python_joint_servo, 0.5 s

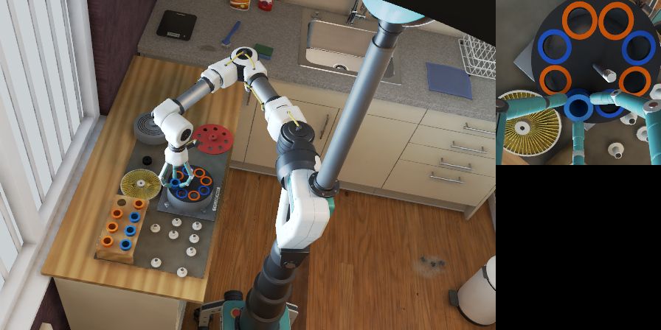R joints 89 73 -99 118 -96 81 130, 384 -295 105, 0 0 -100, -10 99 0, 33, tips 0 -23 199, 20 12 199, -19 11 199. Torso joints 475. Base. Camera 387 828 1610, -14 -62 -77, -99 5 14
arm.servo_j([1.555, 1.279, -1.735, 2.067, -1.669, 1.422, 2.262])
arm.gripper.move(0.033)
arm.move_thumb(0.000, -0.023, 0.199)
arm.move_index(0.020, 0.012, 0.199)
arm.move_middle(-0.019, 0.011, 0.199)
torso.move(0.475)
base.move(0.000, 0.000, 0.000)

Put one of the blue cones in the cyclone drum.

arm.servo_j([1.551, 1.279, -1.737, 2.065, -1.674, 1.415, 2.262])
arm.gripper.move(0.044)
arm.move_thumb(0.000, -0.028, 0.199)
arm.move_index(0.025, 0.015, 0.199)
arm.move_middle(-0.025, 0.014, 0.199)
